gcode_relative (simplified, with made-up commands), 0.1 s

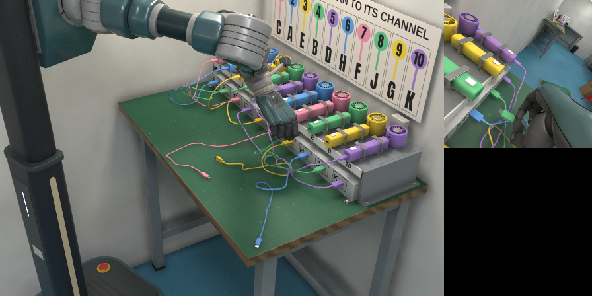R 380 -465 116, 11 -5 -99, -25 -97 2, 0, tips 17 39 107, 19 52 108, 6 46 62, -10 43 55, -22 42 51. Base. Camera -665 -1125 892, 64 54 -55, 65 -76 0

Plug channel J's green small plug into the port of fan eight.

G91 G1 X7.0 Y-4.1 Z-0.5 A-0.3 B1.4 C0.4 S0.0
